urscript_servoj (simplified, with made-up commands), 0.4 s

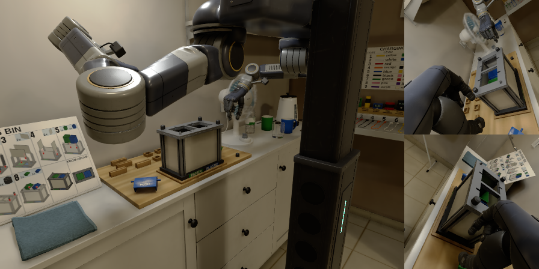R joints 82 81 -96 109 118 -65 -65, 360 -213 218, 1 11 -99, 12 99 11, 18, tips 15 24 124, 15 70 126, 6 44 74, -10 40 66, -21 39 59. L joints 96 78 -69 105 132 -86 -58, 342 285 354, 10 -30 -95, -29 90 -31, 17, tips 15 -24 124, 16 -70 125, 7 -43 74, -10 -40 66, -21 -39 59. Torso joints 667. Base. Camera -317 658 449, 69 -67 -27, -70 -71 -2
right: servoj([1.4319, 1.4103, -1.6745, 1.9038, 2.0596, -1.1351, -1.1314])
right: rq_move(208)
right: set_thumb([0.015, 0.024, 0.124])
right: set_index([0.015, 0.070, 0.126])
right: set_middle([0.006, 0.044, 0.074])
right: set_ring([-0.010, 0.040, 0.066])
right: set_little([-0.021, 0.039, 0.059])
left: servoj([1.6820, 1.3550, -1.2084, 1.8341, 2.3064, -1.4987, -1.0194])
left: rq_move(209)
left: set_thumb([0.015, -0.024, 0.124])
left: set_index([0.016, -0.070, 0.125])
left: set_middle([0.007, -0.043, 0.074])
left: set_ring([-0.010, -0.040, 0.066])
left: set_little([-0.021, -0.039, 0.059])
set_torso([0.667])
set_base([0.000, 0.000, 0.0000])

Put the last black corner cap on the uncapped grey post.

right: servoj([1.4516, 1.2136, -1.8403, 1.6884, 1.9961, -1.1671, -1.4693])
right: rq_move(210)
right: set_index([0.015, 0.069, 0.125])
right: set_middle([0.006, 0.044, 0.073])
left: servoj([1.6831, 1.3542, -1.2087, 1.8348, 2.3058, -1.4995, -1.0200])
left: rq_move(208)
left: set_index([0.016, -0.070, 0.126])
left: set_ring([-0.010, -0.040, 0.065])
set_base([0.000, 0.000, -0.0003])
